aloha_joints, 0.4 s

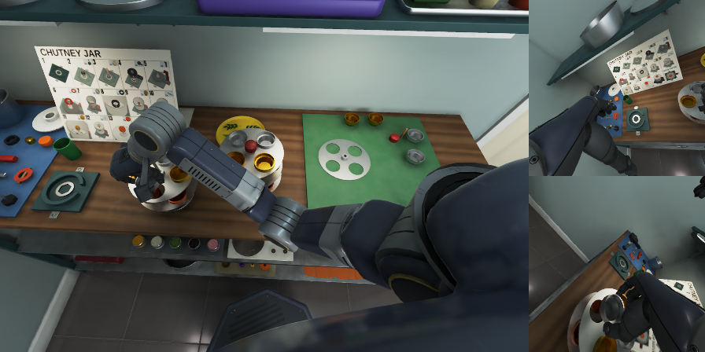R joints -25 41 -15 84 19 -85 -28, 489 127 166, 20 -7 -98, 35 94 0, 33, tips 15 13 124, 15 78 125, 6 45 62, -10 43 56, -22 42 51. L joints 69 88 -48 95 76 -97 19, 485 367 394, 0 0 -100, -100 0 0, 96, tips 15 12 123, 21 -106 124, 4 -106 125, -13 -107 122, -28 -104 102. Torso joints 648. Base. Head -22 57. Camera 98 -24 656, 50 -21 -84, -38 -92 0
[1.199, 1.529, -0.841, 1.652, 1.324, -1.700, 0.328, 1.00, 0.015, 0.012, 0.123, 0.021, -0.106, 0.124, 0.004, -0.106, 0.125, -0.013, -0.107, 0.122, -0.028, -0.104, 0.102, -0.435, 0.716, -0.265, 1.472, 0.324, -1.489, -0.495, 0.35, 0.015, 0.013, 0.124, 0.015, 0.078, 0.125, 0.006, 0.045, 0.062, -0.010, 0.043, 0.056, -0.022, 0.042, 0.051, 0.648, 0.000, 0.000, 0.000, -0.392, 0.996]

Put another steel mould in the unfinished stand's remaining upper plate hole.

[1.199, 1.528, -0.841, 1.651, 1.324, -1.699, 0.327, 1.00, 0.015, 0.012, 0.123, 0.021, -0.106, 0.124, 0.004, -0.106, 0.125, -0.013, -0.107, 0.122, -0.028, -0.104, 0.102, -0.433, 0.698, -0.268, 1.465, 0.321, -1.467, -0.502, 0.19, 0.016, 0.026, 0.123, 0.016, 0.067, 0.124, 0.007, 0.045, 0.062, -0.010, 0.043, 0.056, -0.021, 0.042, 0.051, 0.648, 0.000, 0.000, 0.000, -0.392, 0.996]
